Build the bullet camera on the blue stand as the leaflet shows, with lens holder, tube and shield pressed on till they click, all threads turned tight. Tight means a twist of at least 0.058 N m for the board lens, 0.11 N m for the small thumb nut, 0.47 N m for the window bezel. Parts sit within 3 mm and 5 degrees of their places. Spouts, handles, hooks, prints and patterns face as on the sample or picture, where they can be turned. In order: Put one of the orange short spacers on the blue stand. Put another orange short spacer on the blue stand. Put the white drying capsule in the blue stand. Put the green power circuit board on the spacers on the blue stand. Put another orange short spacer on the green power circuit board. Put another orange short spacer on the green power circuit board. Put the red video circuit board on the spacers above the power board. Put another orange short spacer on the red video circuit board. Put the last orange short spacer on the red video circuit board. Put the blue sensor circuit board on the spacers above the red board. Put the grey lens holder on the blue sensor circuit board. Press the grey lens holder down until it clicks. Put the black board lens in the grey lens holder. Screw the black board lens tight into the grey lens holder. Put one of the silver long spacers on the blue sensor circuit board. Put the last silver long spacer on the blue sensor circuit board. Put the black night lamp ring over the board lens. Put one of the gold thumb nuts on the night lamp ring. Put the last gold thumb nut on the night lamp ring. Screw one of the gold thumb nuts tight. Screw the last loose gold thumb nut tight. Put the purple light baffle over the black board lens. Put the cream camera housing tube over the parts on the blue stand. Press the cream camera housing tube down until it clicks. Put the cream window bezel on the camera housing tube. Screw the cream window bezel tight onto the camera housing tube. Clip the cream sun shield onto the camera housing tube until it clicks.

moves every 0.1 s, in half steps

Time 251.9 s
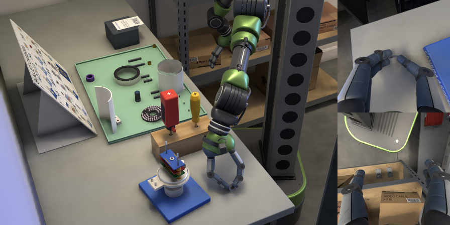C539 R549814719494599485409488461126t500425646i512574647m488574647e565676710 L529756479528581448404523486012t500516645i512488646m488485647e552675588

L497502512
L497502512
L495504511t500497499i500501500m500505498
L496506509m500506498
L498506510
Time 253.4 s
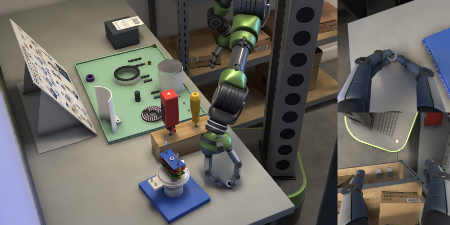C539 R549814719494599485409488461126t500425646i512574647m488574647e565676710 L528758483528581448404523486013t500516645i512487646m488484647e553676591

Lt500510500i500490500m500492499
Lt500512501i500490501m500492500
Lt500513501
Lt500511501
Lt500510501i500498500
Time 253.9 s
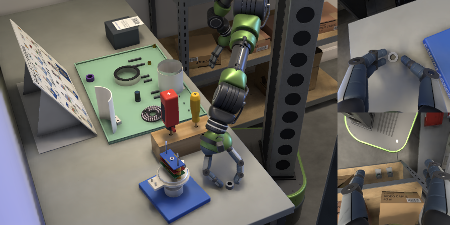C539 R549814719494599485409488461126t500425646i512574647m488574647e565676710 L528757483527581448404523486032t500525644i512477647m488476647e553676591

Lt500509502
hold
hold
L500496498515490508500
L501490494529480515500
L502486490544472525500
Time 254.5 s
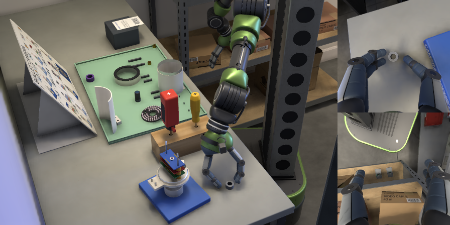C539 R549814719494599485409488461126t500425646i512574647m488574647e565676710 L528757483526587457404520482039t500532646i512476647m488475647e552676589

L505486489548468530500t500503501
L507486489550466534500t500496500
L508488492547466536500t500493499
L508490494543468535500
L507492496538472531500
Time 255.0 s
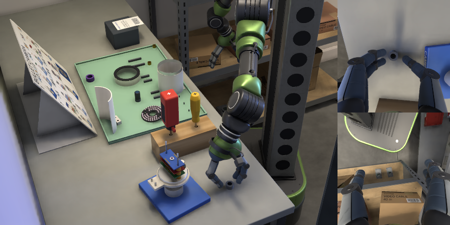C539 R549814719494599485409488461126t500425646i512574647m488574647e565676710 L529755481510599492407506464035t500527646i512476647m488475647e552672575

L505494497526480522500t500498500
hold
hold
hold
L501496502
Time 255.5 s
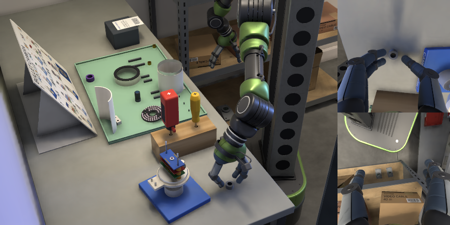C539 R549814719494599485409488461126t500425646i512574647m488574647e565676710 L529755481503600501409503458033t500526646i512476647m488475647e553670569

hold
hold
hold
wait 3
L500506502
L500516502
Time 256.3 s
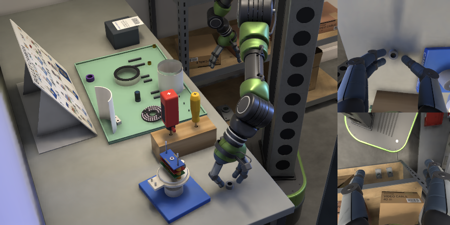C539 R549814719494599485409488461126t500425646i512574647m488574647e565676710 L529755481503600501409503458033t500526646i512476647m488475647e553670569

L500520502
L500520502
L500514502
hold
L501502502
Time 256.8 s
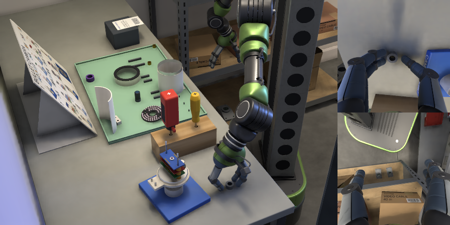C539 R549814719494599485409488461126t500425646i512574647m488574647e565676710 L529758481502600501409503458033t500525646i512476647m488475647e552670567

hold
Lt500501500
Lt500496500i500504500m500504500
Lt500495500i500505500m500505500
Li500505500m500505500
Lt500495500i500505500m500505500
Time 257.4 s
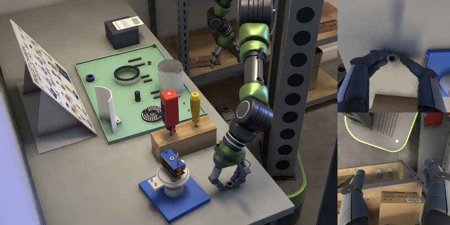C539 R549814719494599485409488461126t500425646i512574647m488574647e565676710 L529758481502600501409502458025t500522646i512480647m488480647e552670567

Lt500495500i500505500m500505500
Lt500495500i500505500m500505500
Lt500495500i500505500m500505500
Lt500499500i500505500m500506500
Lt500497499i500502499m500502499
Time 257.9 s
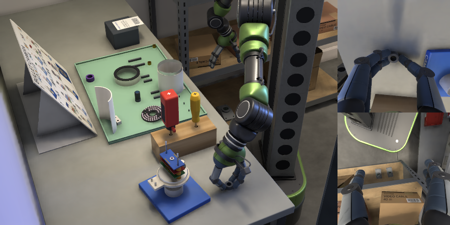C539 R549814719494599485409488461126t500425646i512574647m488574647e565676710 L529758481502600501409502458016t500519646i512485647m488485647e552670567

Lt500494498i500503498m500504498
Li500503498m500503498
Lt500493498i500504499m500504499
Lm500504499
hold
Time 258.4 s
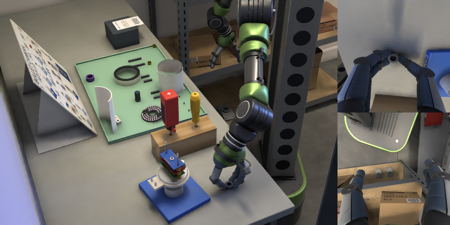C539 R549814719494599485409488461126t500425646i512574647m488574647e565676710 L529758481502600501409503458016t500518646i512485647m488485647e552670567

hold
L501482502
L499462504
L483434502500498500500
L467414502500496500500
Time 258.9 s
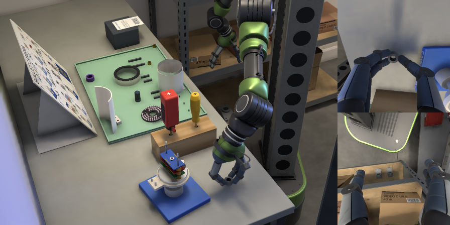C539 R549814719494599485409488461126t500425646i512574647m488574647e565676710 L528754481502600501409503458015t500517645i512485647m488485647e552671569

L446398502500494500500
L434390503500492500500
L428384502500492500500
L426380501
L424380501
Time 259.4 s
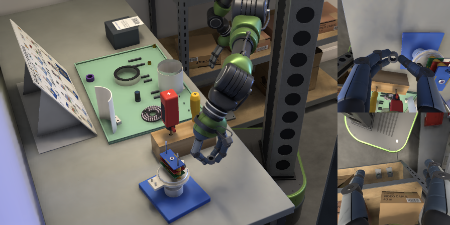C539 R549814719494599485409488461126t500425646i512574647m488574647e565676710 L514730481503600501411503454015t500517645i512485647m488485647e549671572

L420382498500498500500
L414390492
L407404484502496500500
L403438475501494502500
L408474472501490502500
